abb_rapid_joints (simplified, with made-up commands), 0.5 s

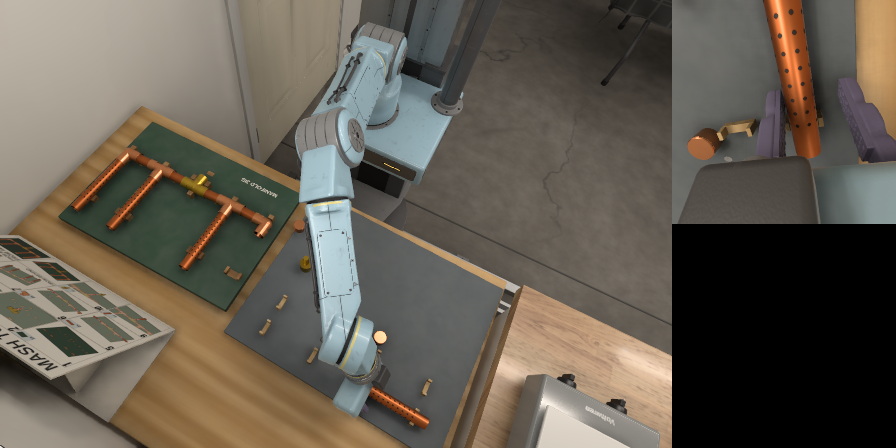R joints -6 68 35 54 -29 61 -79, 708 315 32, 2 42 -91, 100 -5 1, 41. Torso joints 536. Base. Camera 873 254 883, -45 -17 -88, -46 89 7
MoveAbsJ [-6.4,68.4,35.4,54.3,-28.8,61.0,-78.8], v10, fine, tool0;
g_MoveTo 40.6;
Set_torso [536.0];
Set_base [0.0,0.0,0.0];

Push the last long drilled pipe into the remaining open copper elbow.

MoveAbsJ [-6.4,68.5,35.4,54.1,-28.8,61.1,-78.9], v10, fine, tool0;
g_MoveTo 0.6;
